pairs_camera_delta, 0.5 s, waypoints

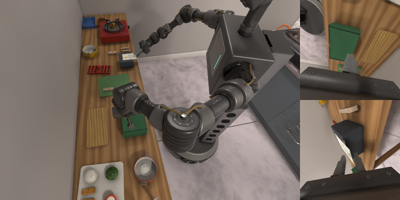R -115 -379 1304, -73 68 -4, 38 46 80, 26. L -127 86 828, -9 34 94, -98 14 -14, 0. Base. Camera 931, 4 -58 -82

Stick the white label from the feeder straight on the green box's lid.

R: position x=-3 y=+0 z=-2 grip=-6 | L: position x=+0 y=+0 z=+0 | base forward=+0 left=+0 turn_left=+0.0
